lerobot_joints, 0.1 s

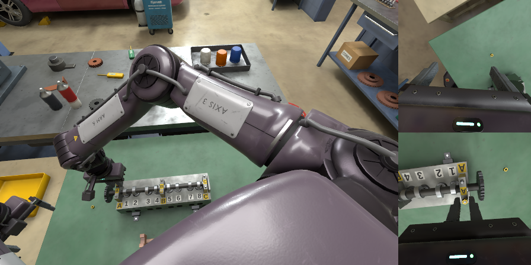R joints 92 -12 -132 66 -51 17 -155, 485 61 141, 0 -1 -100, 53 85 -1, 17. L joints 12 -5 22 99 -28 -109 35, 479 306 182, 0 0 -100, 50 -87 0, 110. Torso joints 836. Base. Head -36 54. Camera 115 -41 792, 47 -35 -81, -59 -81 0
{"right_j1.pos": 91.9, "right_j2.pos": -11.9, "right_j3.pos": -131.6, "right_j4.pos": 66.0, "right_j5.pos": -51.4, "right_j6.pos": 17.5, "right_j7.pos": -154.7, "right_grip.pos": 16, "left_j1.pos": 11.6, "left_j2.pos": -5.3, "left_j3.pos": 21.9, "left_j4.pos": 98.6, "left_j5.pos": -27.6, "left_j6.pos": -109.5, "left_j7.pos": 35.4, "left_grip.pos": 100, "t1.pos": 835.7, "forward.pos": 0.0, "left.pos": 0.0, "turn_left.pos": 0.0, "pan.pos": -36.0, "tilt.pos": 54.0}

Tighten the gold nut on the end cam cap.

{"right_j1.pos": 92.4, "right_j2.pos": -12.2, "right_j3.pos": -132.7, "right_j4.pos": 66.1, "right_j5.pos": -50.2, "right_j6.pos": 18.5, "right_j7.pos": -158.6, "right_grip.pos": 16, "left_j1.pos": 11.6, "left_j2.pos": -5.2, "left_j3.pos": 21.8, "left_j4.pos": 98.6, "left_j5.pos": -27.6, "left_j6.pos": -109.5, "left_j7.pos": 35.4, "left_grip.pos": 100, "t1.pos": 835.6, "forward.pos": -0.1, "left.pos": -0.1, "turn_left.pos": 0.0, "pan.pos": -36.0, "tilt.pos": 54.0}
